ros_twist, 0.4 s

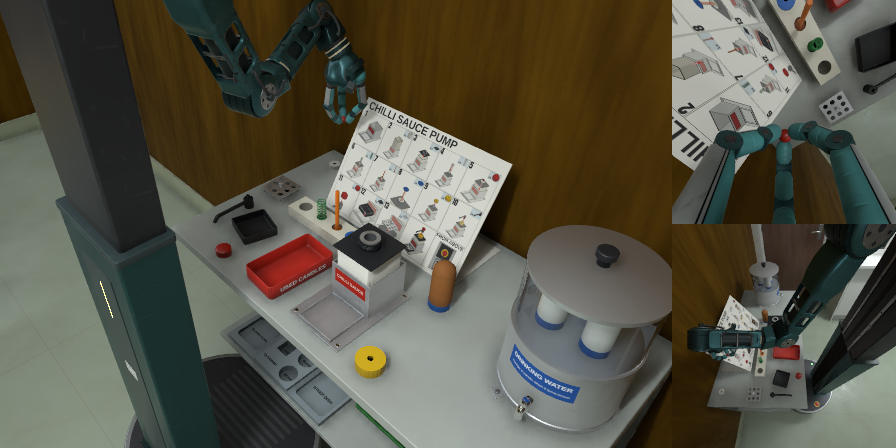R 494 52 246, 1 1 -100, -41 91 0, 11, tips 0 -13 152, 13 7 152, -12 7 152. Base. Camera -382 -836 907, 54 56 -62, 72 -69 1

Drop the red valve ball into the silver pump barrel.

twist: {linear: {x: -0.138, y: -0.192, z: -0.002}, angular: {x: 0.00, y: 0.02, z: -0.27}}
gripper: {position: 0.000}
thumb: {thumb_x: 0.000, thumb_y: 0.000, thumb_z: 0.000}
index: {index_x: 0.000, index_y: 0.000, index_z: 0.000}
middle: {middle_x: 0.000, middle_y: 0.000, middle_z: 0.000}
cmd_vel: {linear: {x: 0.000, y: 0.000}, angular: {z: 0.000}}
